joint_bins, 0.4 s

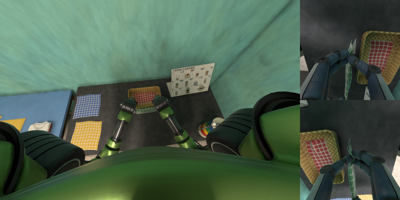R joints -27 -16 123 -18 -71 -152, 391 -102 187, 0 0 -100, -100 1 0, 0, tips 0 -1 143, 12 12 145, -12 12 146. L joints -27 -16 123 -18 -71 -153, 392 91 188, -1 0 -100, 100 -1 -1, 0, tips 0 2 143, 12 -11 145, -12 -11 146. Torso joints 778. Base. Camera 93 -13 962, 43 -4 -90, -11 -99 0

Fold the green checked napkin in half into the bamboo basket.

129 128 128 129 129 127 1 128 128 128 128 128 128 128 128 128 127 129 127 127 128 129 0 128 128 128 128 128 128 128 128 128 128 128 118 128
